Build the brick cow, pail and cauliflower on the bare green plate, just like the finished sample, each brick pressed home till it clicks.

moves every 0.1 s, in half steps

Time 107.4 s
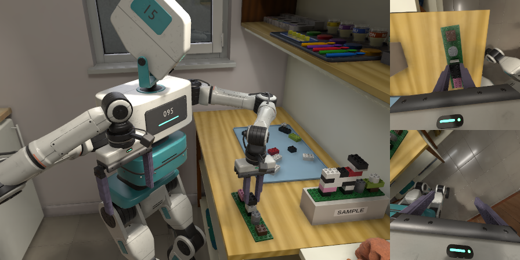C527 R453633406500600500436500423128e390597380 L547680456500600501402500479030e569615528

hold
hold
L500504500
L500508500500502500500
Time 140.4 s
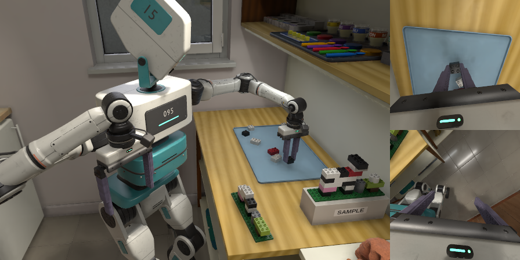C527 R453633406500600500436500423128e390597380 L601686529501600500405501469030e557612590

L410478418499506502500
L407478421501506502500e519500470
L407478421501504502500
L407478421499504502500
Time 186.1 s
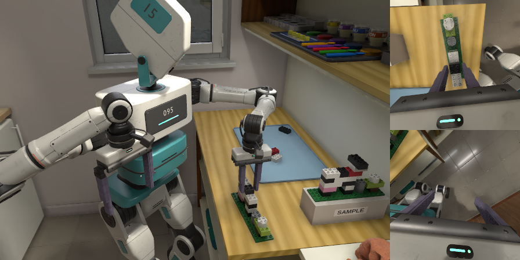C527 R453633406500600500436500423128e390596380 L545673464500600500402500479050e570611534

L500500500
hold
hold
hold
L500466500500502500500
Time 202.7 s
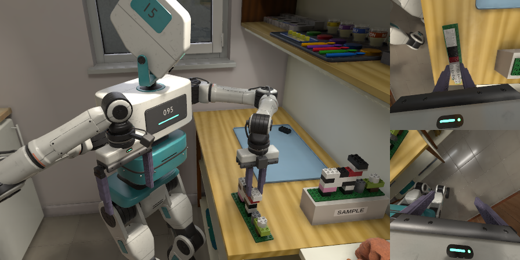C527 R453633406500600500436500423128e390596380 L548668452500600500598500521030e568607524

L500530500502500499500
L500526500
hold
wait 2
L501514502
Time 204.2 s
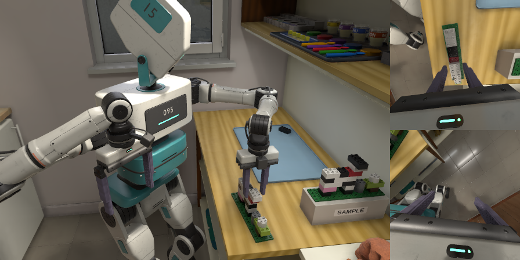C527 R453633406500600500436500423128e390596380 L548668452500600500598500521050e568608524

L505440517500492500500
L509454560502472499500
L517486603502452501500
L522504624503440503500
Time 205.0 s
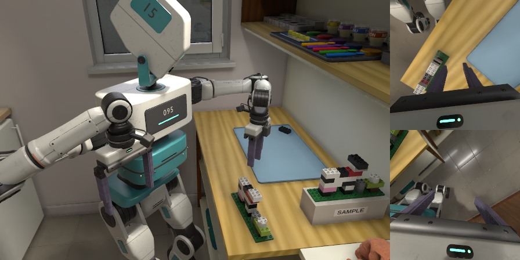C527 R453633406500600500436500423128e390596380 L555662496498600501553500585050e569606565

L519512627503430503500
L519512627503430503500
L520512625503432503500
L520512625501432504500
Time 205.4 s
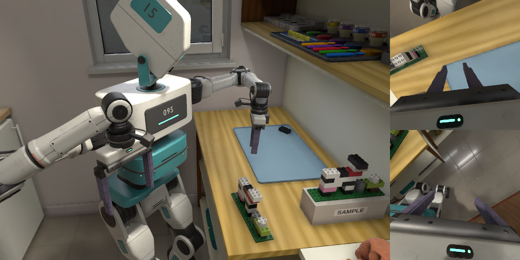C527 R453633406500600500436500423128e390596380 L559665524495600499502501600050e553605595

L520510623501432504500
L520510625501432504500e391488582
L522510624501432504500e390494568
L522510622501432502500e394496553
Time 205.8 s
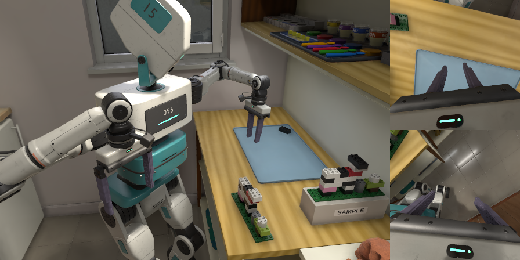C527 R453633406500600500436500423128e390596380 L564667552493600495451501587050e528603615

L520512623501432502500
L522512624501432502500
L522510624501432502500
L522510622498432501500e435502513
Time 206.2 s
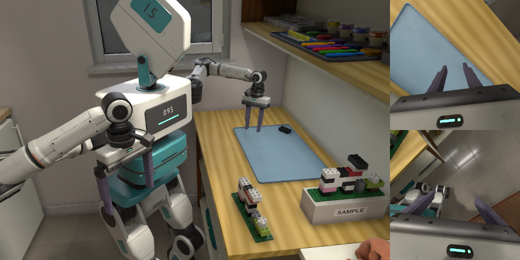C527 R453633406500600500436500423128e390596380 L569669580495599491413500550050e508600621

L522510622498430501500
L522512624500432500500
L524512624500432500500e478504502
L526510623498432501500
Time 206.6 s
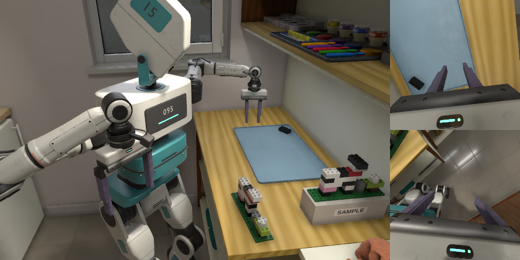C527 R453633406500600500436500423128e390596380 L574672607500599487400500498050e499601623

L524510624498432499500
L524510624499432498500
L526510623499432498500e520508499
L528510623499432498500e534510497
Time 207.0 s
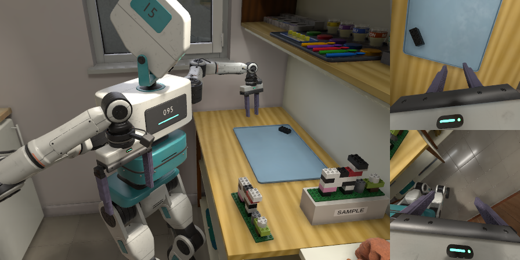C527 R453633406500600500436500423128e390596380 L579674635508599486415499447050e501602623

L528510623501434498500e544510495
L524510616501438498500e552514493
L523510602501446498500
L520520575502464499500
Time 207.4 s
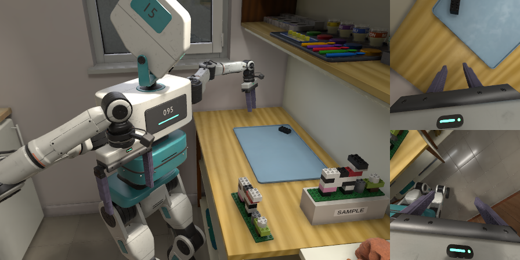C527 R453633406500600500436500423128e390596380 L583677660514599490446499416050e513605621

L516526545502482499500
L512518522
hold
hold
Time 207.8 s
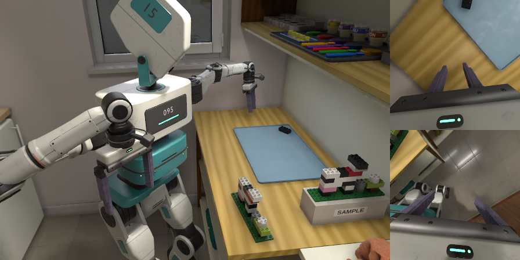C527 R453633406500600500436500423128e390596380 L585680664514599491450499413050e521607618

hold
hold
B500500493
B500500479
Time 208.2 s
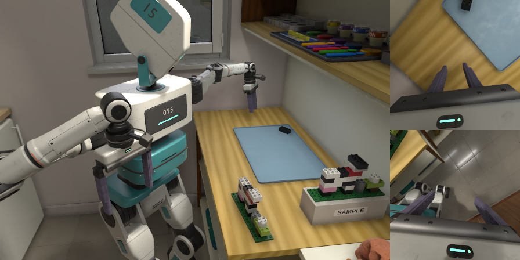C527 R452633406500600500435500424128e389596380 L587680662514599491449500414050e522607617

L503500497 B500500463
B500500450
R498500501 L501500497 B500500440
L501500497 B500500434
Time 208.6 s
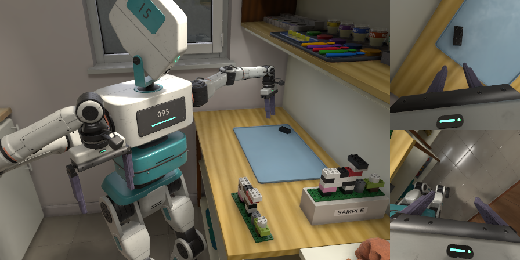C527 R435633407500600500423500436128e371596390 L611680636513599489435500424050e537607605

B500500433
R499500498 B500500435
B500500442
R500500500 B500500452
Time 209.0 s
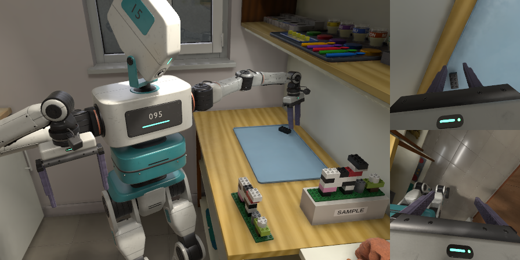C527 R416633411500600500413500452128e349596408 L633680602510599487422500437050e555607585

L500500503 B500500466
L500500503 B500500481
R503500500 L500500503 B496500494
L498500504 B485500501
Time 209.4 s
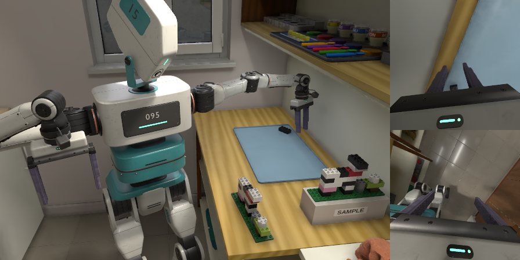C527 R411633413500600500410500456128e342596415 L637680594509599487419500441050e560607577

B470500502
B459500500
B457500499
B466500500
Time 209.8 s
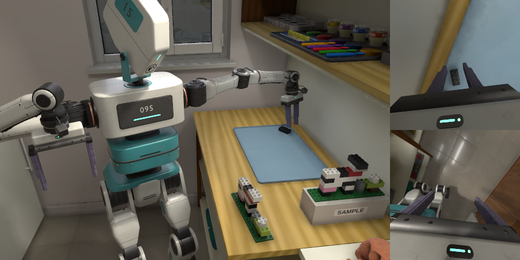C527 R403633429500600500410500456128e336596429 L629680610510599486419500441050e553607592

B482500500
B496500504
B502500513
B502500520
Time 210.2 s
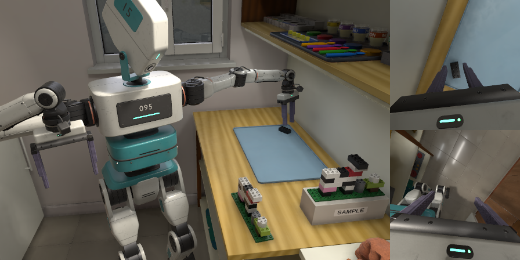C527 R405633430500600500411500454128e335596431 L626680617510599487421500439050e549607598

B501500515
hold
hold
hold
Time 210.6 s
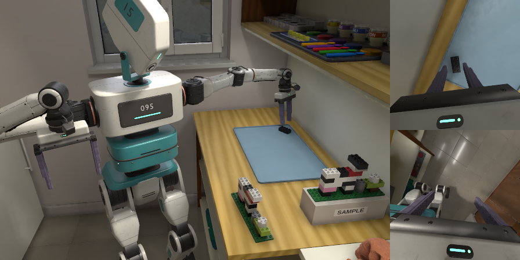C527 R406633429500600500412500452128e338596428 L624680620510599487422500438050e547607601

hold
hold
hold
L502500496
L504500495
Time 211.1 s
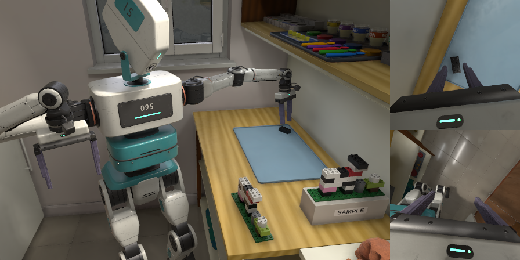C527 R406633430500600500412500452128e338596428 L624680620510599487422500438050e548607601

L502500496
hold
hold
L497524500
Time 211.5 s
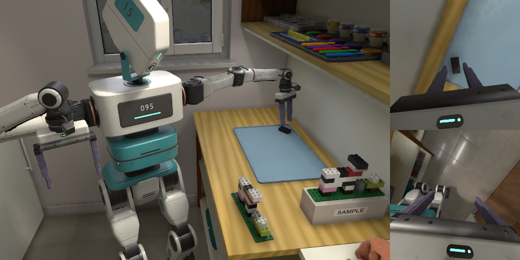C527 R406633430500600500412500452128e338596428 L624681619510599487422500438050e548607601

L497542500
L497530500
hold
L500500500
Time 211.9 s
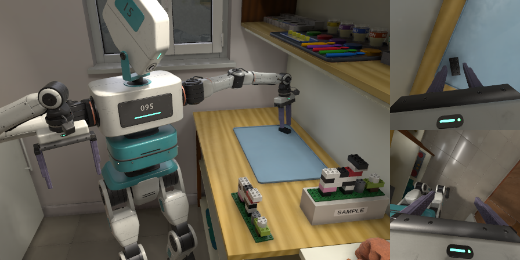C527 R406633430500600500412500452128e338596428 L624686619510599487422500438050e547610601

hold
hold
L500518500
L500532500
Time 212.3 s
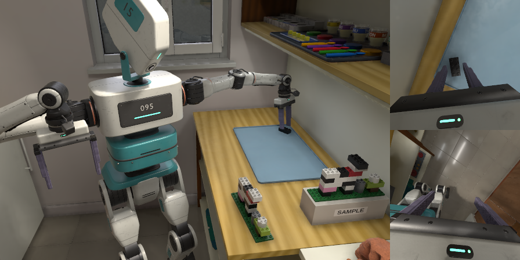C527 R406633430500600500412500452128e338596428 L624689619510599487422500438050e548610601

L502530499
L500520500500500500470
L500510500
hold
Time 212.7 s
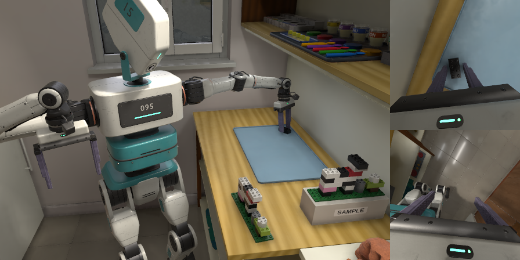C527 R406633430500600500412500452128e338596428 L624692619510599486422500438046e549613599

hold
hold
hold
L489496476500498500500
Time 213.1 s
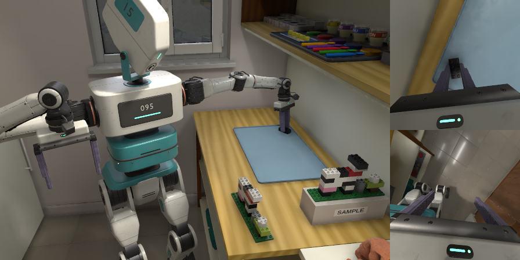C527 R406633430500600500412500452128e338596428 L624692618510599487422500438030e549613599

L478490449
L467482435500494500500
L462478418497490500500e444480542
L457478405497486500500e451478534
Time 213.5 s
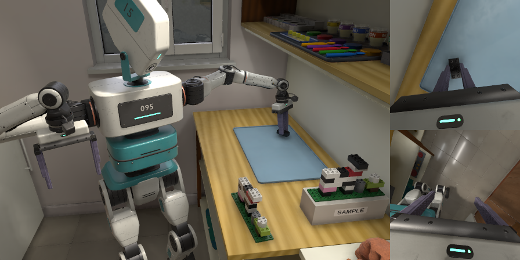C527 R406633430500600500412500452128e338597428 L616689603512599488426501433030e536607610

L453476393498482501500e459474522
L449474384498478501500e467474517
L447474380498476501500e482478509
L447474380497476502500
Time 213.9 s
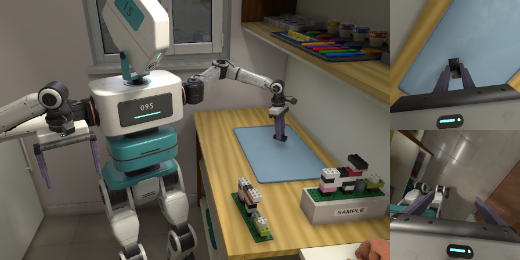C527 R406633430500600500412500452128e338596429 L605683577514599490439501421030e528601614

L447474380497476502500
L447474380498476501500e517486490
L447474380498476501500e530492483
L448474382498476501500e541498478
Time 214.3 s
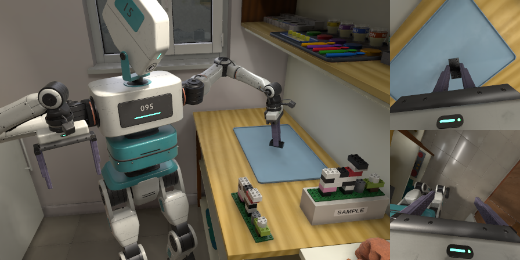C527 R406633430500600500412500452128e338596428 L593676551516598493454501411030e532597612

L448474382498476501500e555504467
L448474382498476501500e567510456
L446474383498476501500e574514445
L446474383498474501500
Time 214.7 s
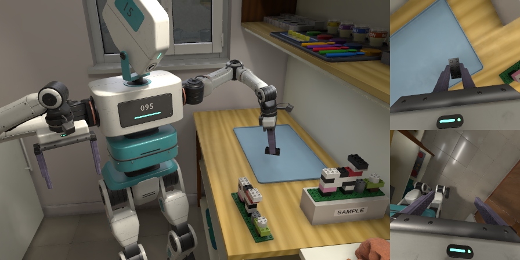C527 R406633430500600500412500452128e338596428 L581670525517598495471500404030e546599602

L448474382498474501500
L448474382500476503500
L446474383500476503500
L446474383498474501500
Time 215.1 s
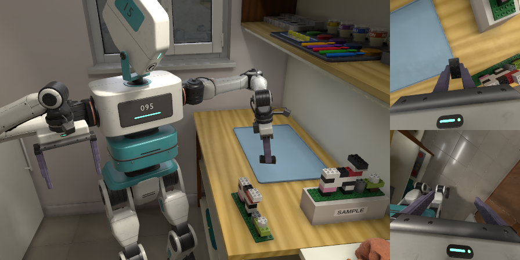C527 R406633430500600500412500452128e338596428 L569664499516599498490500401030e565604578

L446474383499474498500
L446474383500476500500e536508349
L448474382498476501500e517498351
L446474383497476500500e502488357
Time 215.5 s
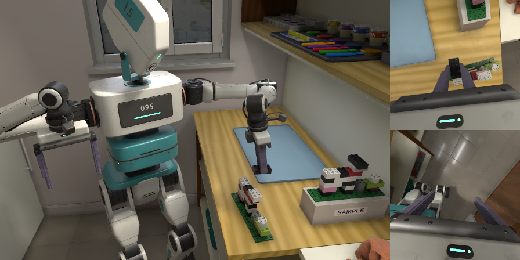C527 R406633430500600500412500452128e338596428 L558658473517599502509500400030e573607544

Re498498501 L446476390500480500500e488468372
L455480402500482500500e478454389
L465496426497488500500e481462430
L477514452497494500500
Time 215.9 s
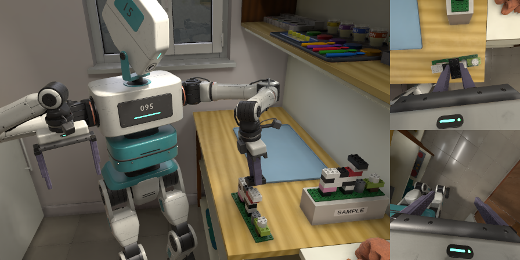C527 R406633429500600500412500452128e338596429 L548656453517598504521500402030e569599520

L491514477
hold
hold
hold
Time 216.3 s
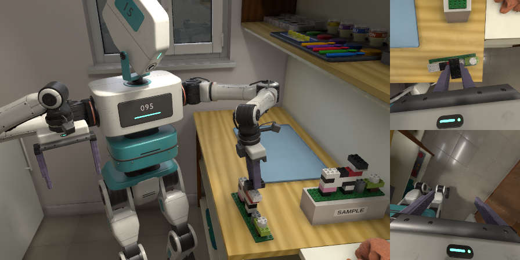C527 R406633430500600500412500452128e338596429 L548657452517599504522500402030e568599517

L503510500
L504522502
L503520500
L500510500
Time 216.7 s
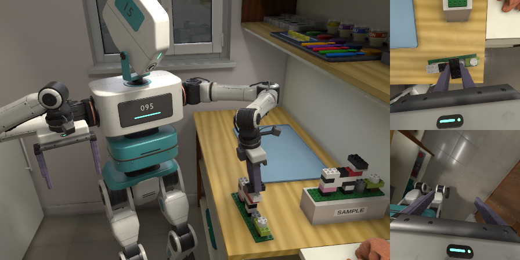C527 R406633430500600500412500452128e338596429 L548661452517599504522500402030e568600518

hold
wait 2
L500502500
hold
hold
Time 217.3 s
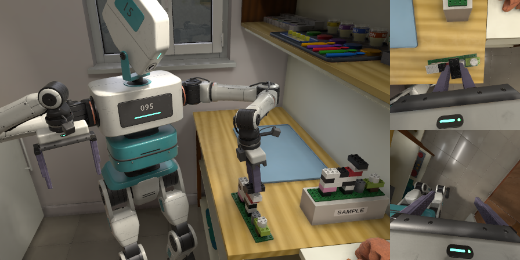C527 R406633430500600500412500452128e338596429 L548661452517599504522500402030e569601518

hold
L498512501
L498522501
L500524500
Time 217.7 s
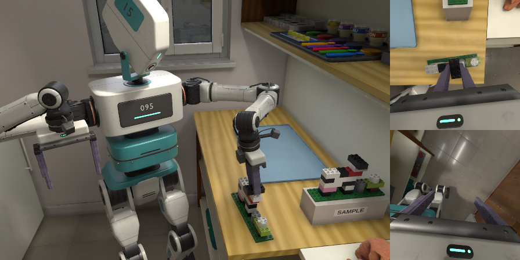C527 R406633430500600500412500452128e338596429 L548663452517599503521500402030e569601518

L503526500501502502500
L503528500
hold
L503528500501500502500
hold
L503526500
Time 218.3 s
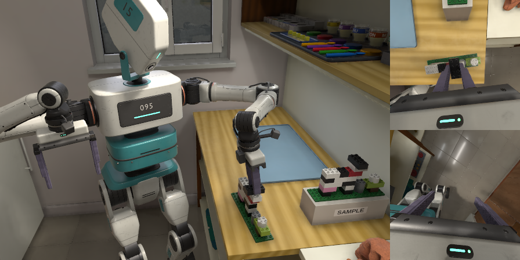C527 R406633430500600500412500452128e338596429 L548663452517598504521500402030e568602517

L503514500
L503504500498500501520
L503500500
hold
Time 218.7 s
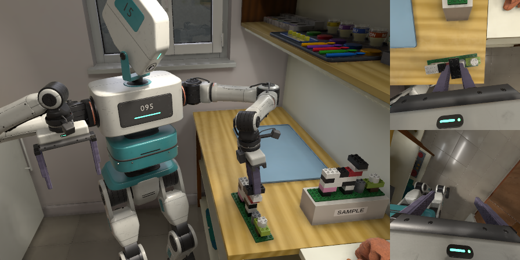C527 R406633430500600500412500452128e338596429 L548663452516599503521500402030e569602518

hold
hold
hold
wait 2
L500476500
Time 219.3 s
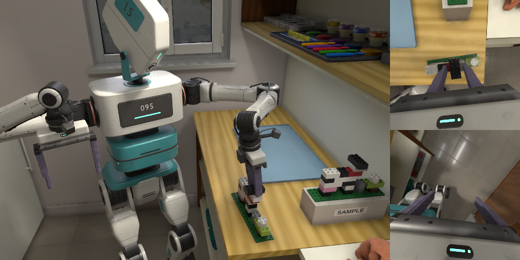C527 R406633430500600500412500452128e338596429 L548663452516599503521500402050e569602518

L498450501500500500540
L496430508500500500540e498462504
L491426522500500500540e499448516
L483446547500500500540e504458532
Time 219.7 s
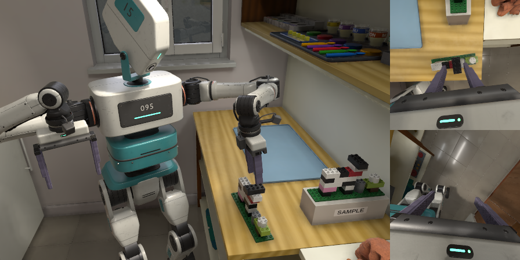C527 R406633430500600500412500452128e338596429 L547649454516599503521499402065e568594520

L473472572502500499540e509466553
L470484584503500500540e511476562
L470486584501500502538
L471488579
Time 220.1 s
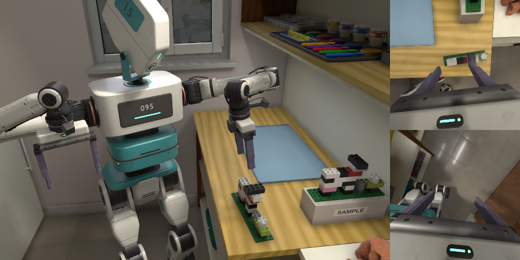C527 R406633430500600500412500452128e338596429 L541644471517599503521499402095e570589532

L473488572
L479492555
L484494539
L493498520
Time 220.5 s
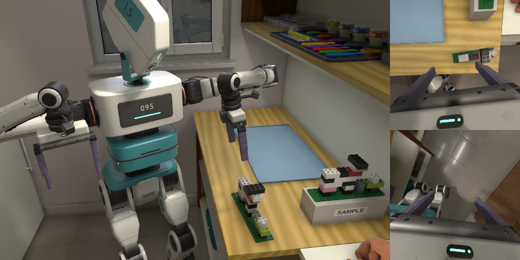C527 R406633430500600500412500452128e338596429 L537642484517599502521499402128e571589540

L499500506
hold
hold
hold
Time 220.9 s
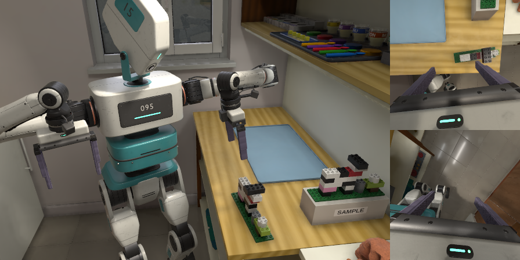C527 R406633430500600500412500452128e338596429 L536642485517599503521500402128e571589541

hold
hold
hold
hold
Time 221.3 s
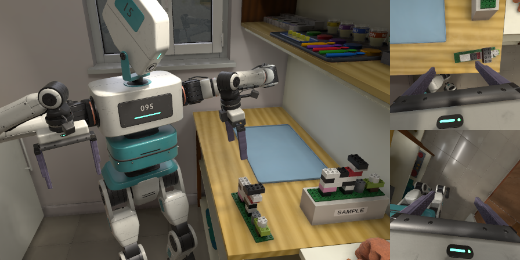C527 R406633430500600500412500452128e338596429 L536642485516599503521500402128e571589541

hold
hold
hold
hold
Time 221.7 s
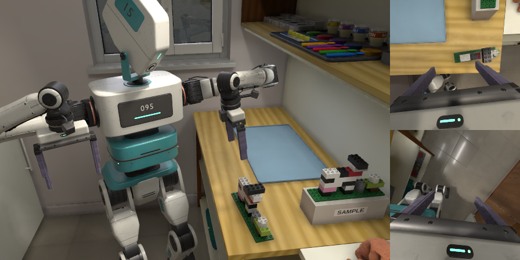C527 R406633430500600500412500452128e338596429 L536642485516599503521500402128e571589541

done
